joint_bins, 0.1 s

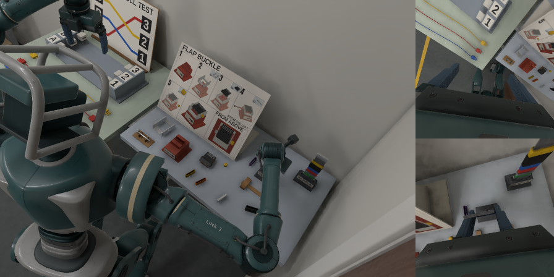R joints 105 107 -102 113 -109 67 31, 377 -558 112, 47 -20 -86, -38 -93 0, 43. L joints 119 31 -80 85 115 -115 61, 433 145 362, 0 0 -100, 0 -100 0, 110. Torso joints 321. Base. Camera -277 -399 1011, 60 9 -80, 28 -95 11

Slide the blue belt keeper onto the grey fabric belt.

127 128 127 127 128 126 127 136 128 128 128 128 128 128 128 255 128 128 128 128
